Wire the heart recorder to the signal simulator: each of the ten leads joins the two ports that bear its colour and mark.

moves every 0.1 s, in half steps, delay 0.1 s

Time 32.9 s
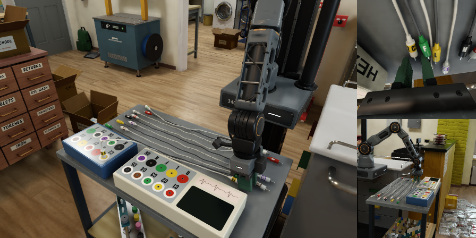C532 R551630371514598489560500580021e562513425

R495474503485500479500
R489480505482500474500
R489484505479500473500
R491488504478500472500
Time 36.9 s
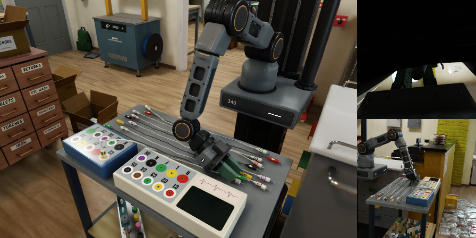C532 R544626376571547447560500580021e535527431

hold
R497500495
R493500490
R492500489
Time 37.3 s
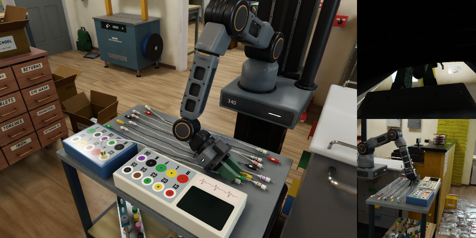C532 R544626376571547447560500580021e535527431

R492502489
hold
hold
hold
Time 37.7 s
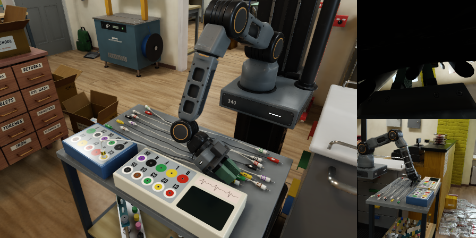C532 R542626374571547447560500580021e535528431

hold
R497504500
R497508500
R500510500
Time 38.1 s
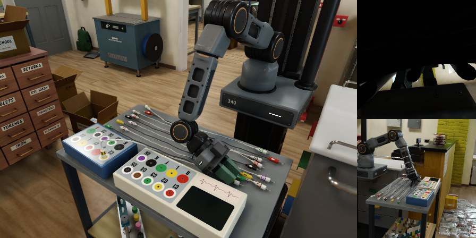C532 R542626374571546447559500580021e535528431

R500510500
R500506500
hold
hold
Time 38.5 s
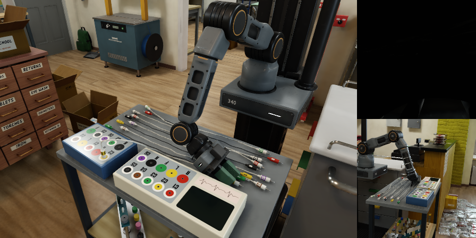C532 R542628374571547447560500580021e534530430

hold
hold
R500500500500500500487
hold
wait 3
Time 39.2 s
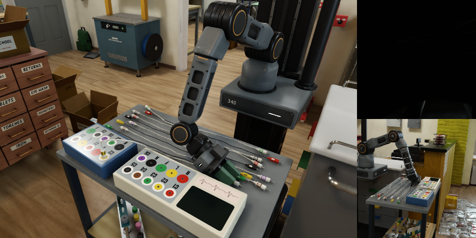C532 R542628374571547447560500580019e534530430

hold
R500486500501500502500
R500454500505498507500
R502428499508492511497
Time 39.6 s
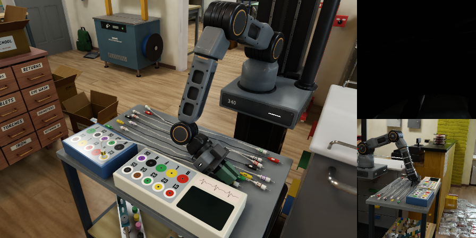C532 R542627374571547447560500580011e535529431

R500418497513486518497
R499418496517482525497
R500420493517482527504
R498424494515482529500
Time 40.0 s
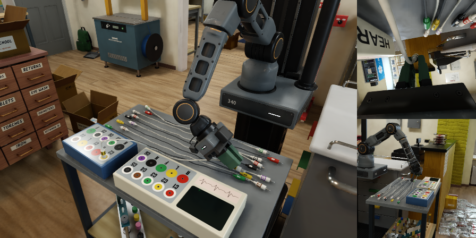C532 R542610373568561458552500585011e543514435

R493426493515482529500
R487428492515482529500
R480430489513482530500
R472436488512482531500
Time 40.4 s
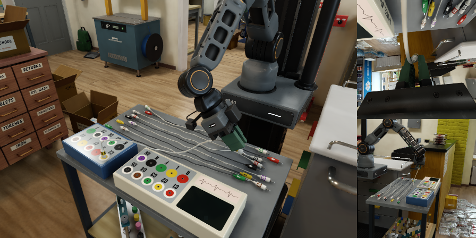C532 R540593371557578474540500591011e552504439

R462444487512482531500
R454456486511482529500
R445470485509482530500
R443484484507482531500
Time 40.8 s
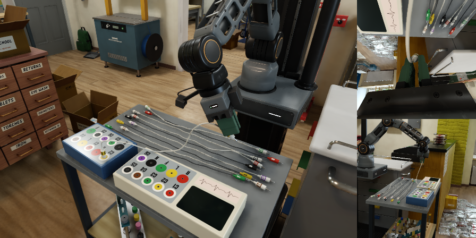C532 R533581369540591488528500596011e555502440

R441496485507482531500
R440504484506482533500
R440510484503482532500
R441514485503482532500
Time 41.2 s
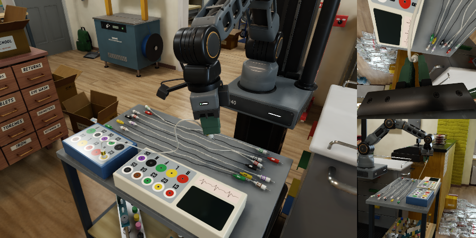C532 R520579365519598498514500599011e553506436

R443518488503482532500
R445522487501482533500
R448524488498482533500
R449532489498484533500
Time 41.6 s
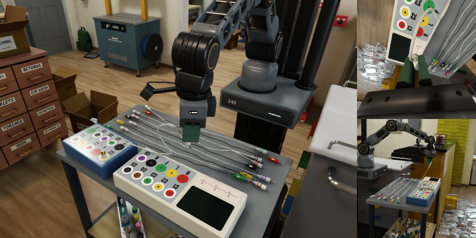C532 R509582363498600500502500600011e552510432

R450542491497486534500
R455554492496488537500
R465568492496494537500
R474576494496498532500
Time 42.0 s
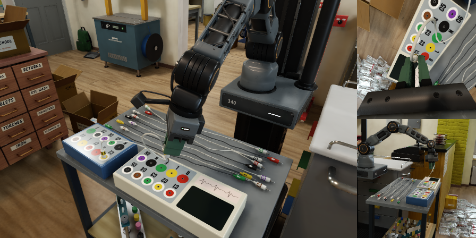C532 R496592360470595497490500599011e552513430

R483576497498500521500
R493562500498500511500
R498534501
hold
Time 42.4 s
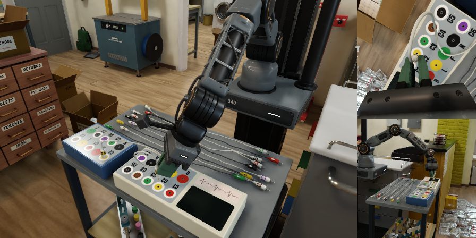C532 R492607359454589495489500599011e551519425

hold
hold
R499510498503500500500
R497518500
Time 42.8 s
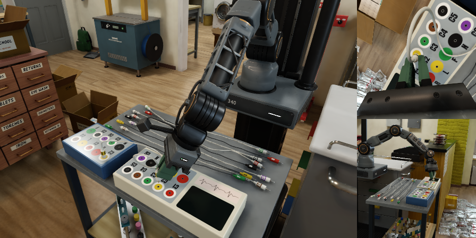C532 R492608359454589494489500599011e551519425

R499518498503500500500
R500512500
R500512500
R500514500
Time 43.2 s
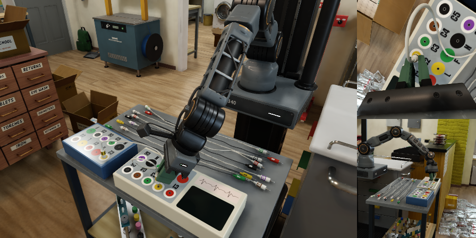C532 R492611359454588496489498599011e550522424

R500516500
R501520502
hold
hold
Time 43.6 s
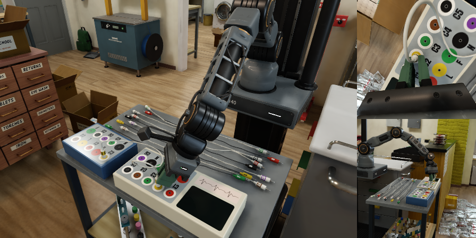C532 R492614359453588496489499599011e550523423

R500512500
R501516502
R501524502502500496500
R501530502504500495500
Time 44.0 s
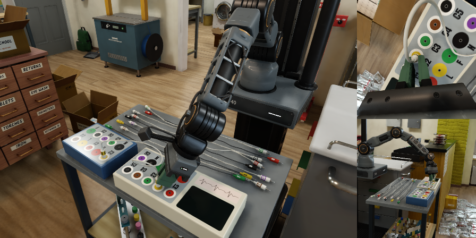C532 R492614359452588496489499599011e550523423

R501538502505500494500
R502536503
hold
R502530503
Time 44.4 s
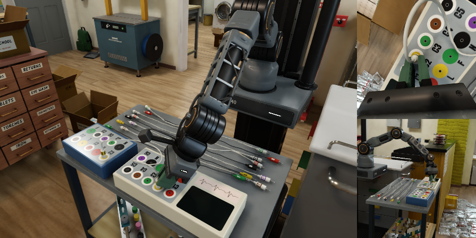C532 R492615359452588497489498599011e550525422

R500514503501500494500
R500502503499500496500
R500500503
hold
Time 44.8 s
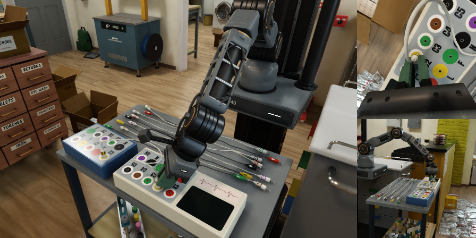C532 R492615359453588496489498599011e550524423

hold
hold
hold
hold
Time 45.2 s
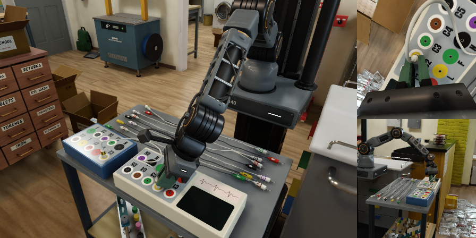C532 R492615359453588496489498599011e550524423

hold
hold
hold
hold
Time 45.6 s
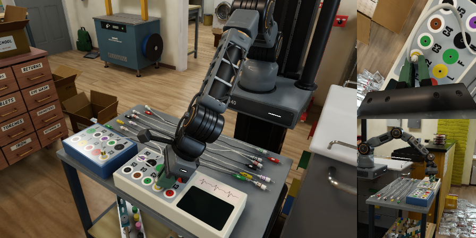C532 R492615359453588496489498599011e549524423

hold
hold
hold
hold
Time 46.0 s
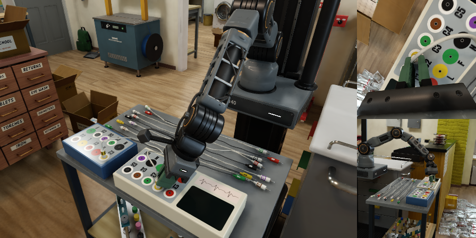C532 R492615359453588496489499599011e549524423

R501500502
R501500502500500500510
R501500502500500500508
hold
hold
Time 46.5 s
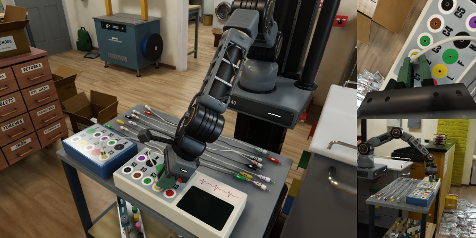C532 R492615359453588496489499599019e550524423

R502494499502500499500
R510464500501500492500
R521430502501500484500
R527410503502502474500
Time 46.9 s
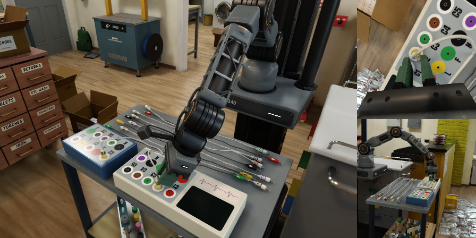C532 R494610359457590497489498599019e550522424

R528410502503502466500
R529412504504500463500
R535416505504502463500
R548430506504508463500
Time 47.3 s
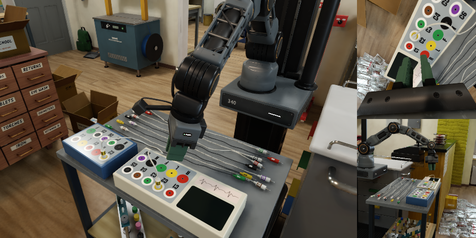C532 R500591360479598499489499599019e551514429

R559452508502512464500
R567474509500516466500
R570492510502520467500
R568506511500522468500
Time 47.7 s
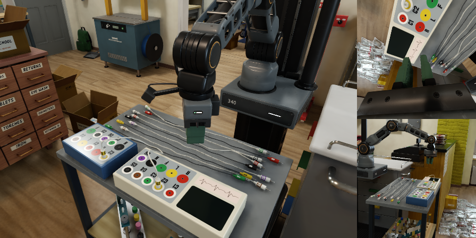C532 R513582362505600500498500600019e552510432

R566514510500522468500
R566518510497522468500
R565522509495522469500
R563524510494522470500
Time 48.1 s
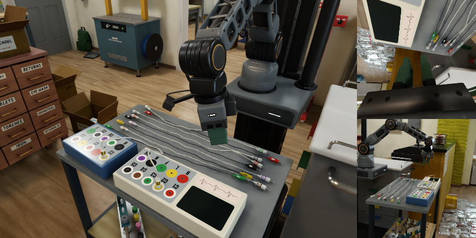C532 R528585364528596496515500599019e554507434

R561524511494522470500
R558526510491520470500
R557528509491520470500
R556530510489522471500
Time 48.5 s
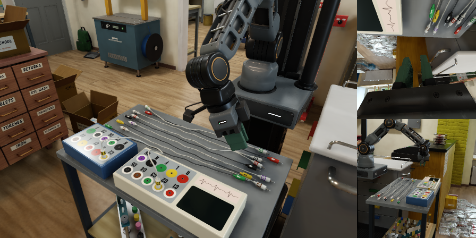C532 R541590366547587485530500595019e555505436

R553536509488522472500
R550540509488520472500
R547544508488520472500
R540550509486522473500
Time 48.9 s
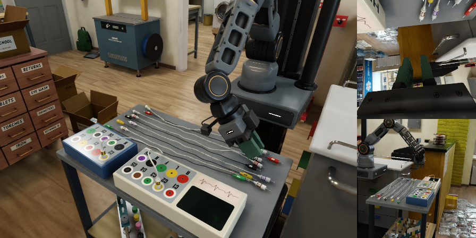C532 R551597367559576472543500590019e555504437

R535552508483522473500
R526558506482522474500
R521564505481522477500
R512570504485520481500
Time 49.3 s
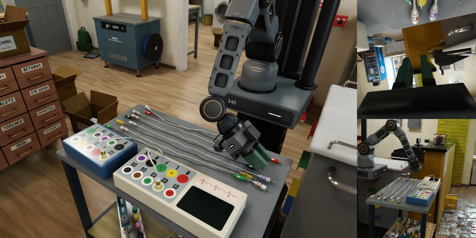C532 R559611369567556451559500581019e551510433

R506568501488516486500
R500542500
R500514500498502497500
hold
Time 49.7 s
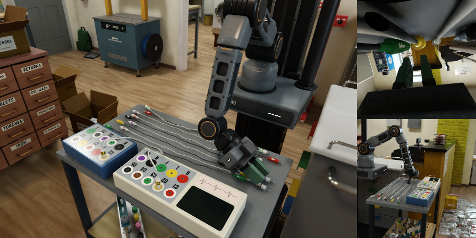C532 R560622370566547442566500575019e546520427

hold
hold
R500504503501502502500
R501508504
R501510504500502500500
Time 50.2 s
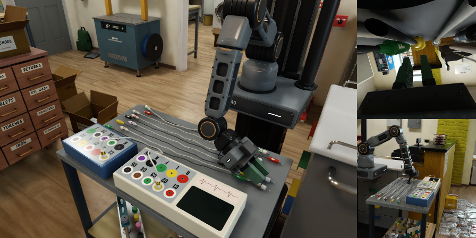C532 R560622370566547441566500575019e546521427

R501510504
R501508502
R501508502
R500508500
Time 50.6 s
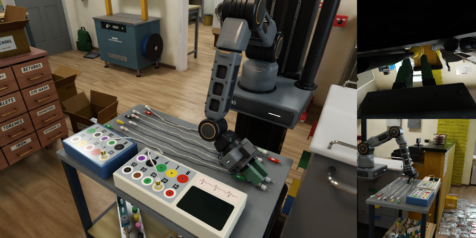C532 R561624371565547441567500574019e545522427

R500506500
R500506500
R500508500
R500508500
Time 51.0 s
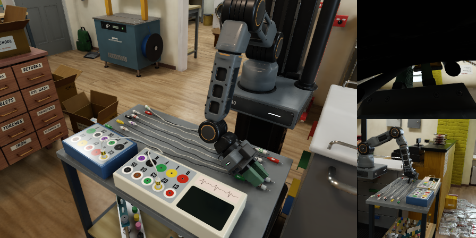C532 R561626371565547441567500574019e545523426

R500508500
R500508500
R500506500
R500506500
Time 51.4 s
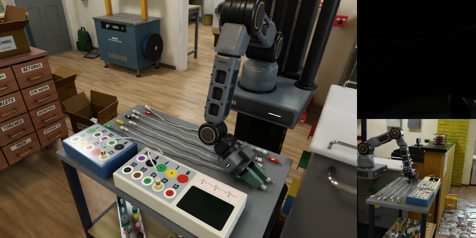C532 R561628371565547441567500574019e544525425

R500508500
R500500500
hold
hold
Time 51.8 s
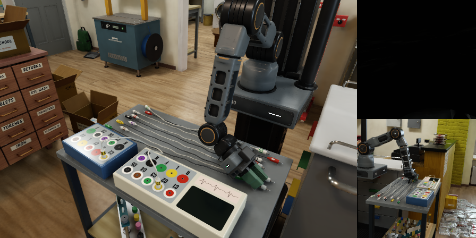C532 R561628371565547441567500574019e544525425

hold
hold
hold
R500498500
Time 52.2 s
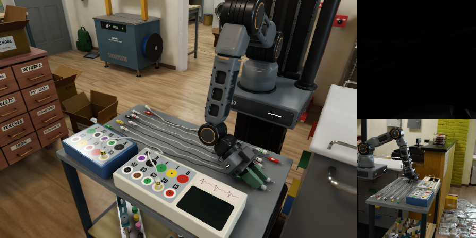C532 R561628371565547441567500574019e544525425

R500494500
hold
hold
hold
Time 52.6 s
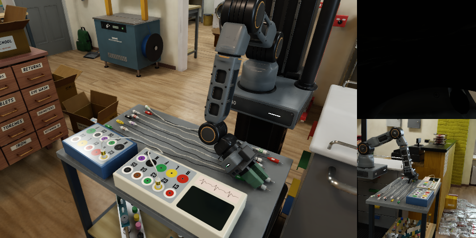C532 R561627371565547441567500574019e545524425

R500500500500500500489
hold
hold
hold
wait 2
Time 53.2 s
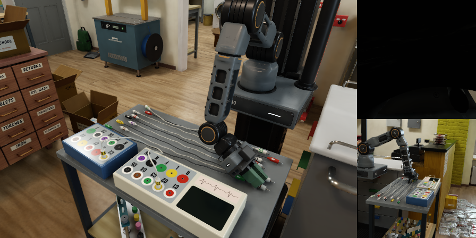C532 R561627371565547441567500574012e545524425

R500480500
R500446500502498503496
R499418498507492507504
R500406497512484514500
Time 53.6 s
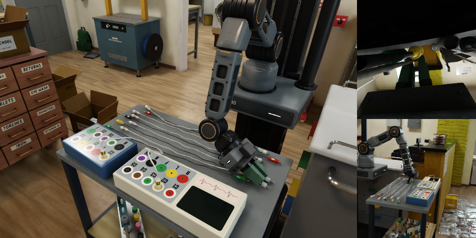C532 R561622371565548441567500574011e546520428

R497406495515480519500
R494410495515476521500
R487416495515474521500
R479420495515476521500
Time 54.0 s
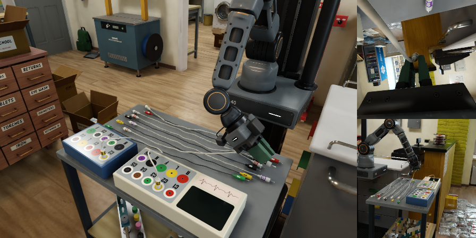C532 R560602370565562456556500583011e555504437

R469424495514476524500
R461430496513474525500
R449440497511474526500
R440450498510476525500
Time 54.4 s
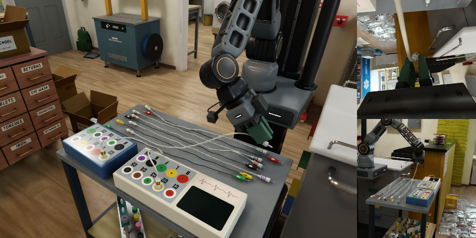C532 R554585368559576475539500592011e559499442

R434460500508476526500
R430472500507476527500
R430482500506474525500
R428488502504474527500
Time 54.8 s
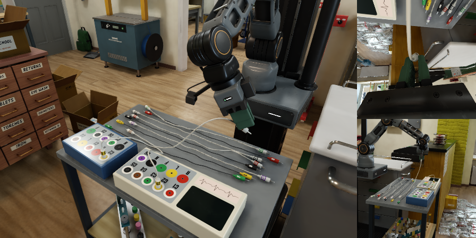C532 R540576368546588489522500598011e557500441

R428494502504476527500
R428496502502476528500
R428500502501476529500
R426500503499476527500
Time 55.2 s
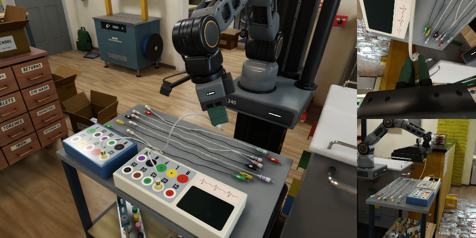C532 R524574369529596499503500600011e554504438

R427502504498476528500
R427502504497474527500
R429502506497474527500
R429502506494476526500
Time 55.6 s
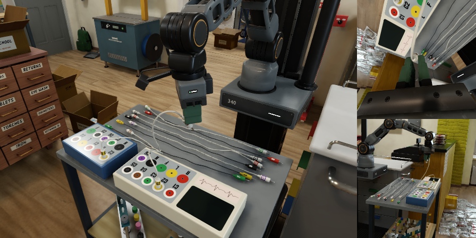C532 R508574369509600502484500599010e551506437

R429506506492476527500
R429512506492476527500
R431522506491476526500
R436534506488476525500
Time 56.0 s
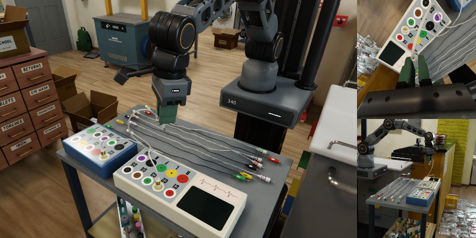C532 R492576371489599496466500594010e548507438

R446552503487476526500
R458572503485480528500
R472588498485486528500
R483600497486494525500
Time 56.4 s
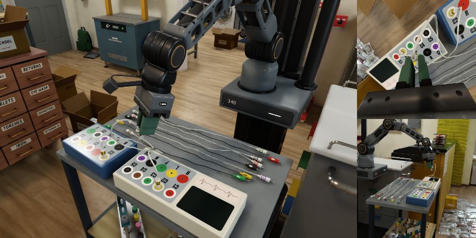C532 R480586371471595484451500587010e546508439

R492596496490498517500
R497582495494500509500
R497556495
R499526498498500501500
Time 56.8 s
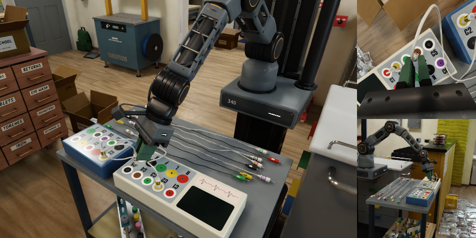C532 R477606370460588476448499586010e543513436

R500506500
hold
hold
hold
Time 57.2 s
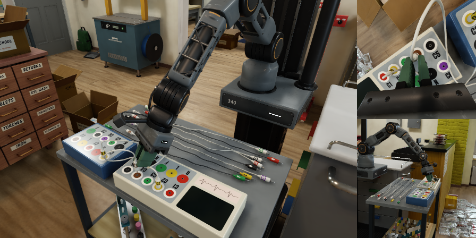C532 R477609370459588476448500585010e542515435

R500504503
R500508503503500500500
R498510501
R500512500
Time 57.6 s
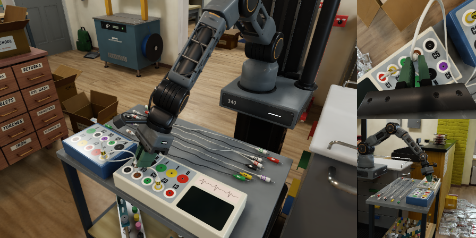C532 R477610371459588476448499586011e542516434

R500512500
R500514500
R500516500
R501520502
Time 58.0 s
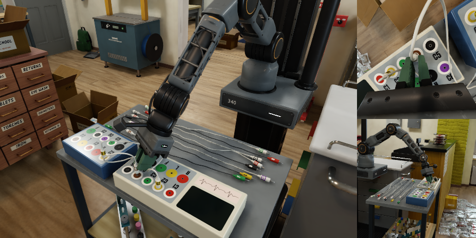C532 R477612370459588476448499586011e541517434

R501520502
hold
hold
hold
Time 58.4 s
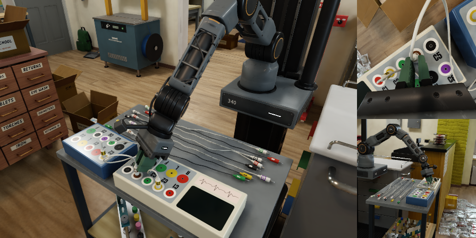C532 R477614370458588476448499586011e541518433

R501520502504500495500
R502528503
R502536503505500494500
R502544503
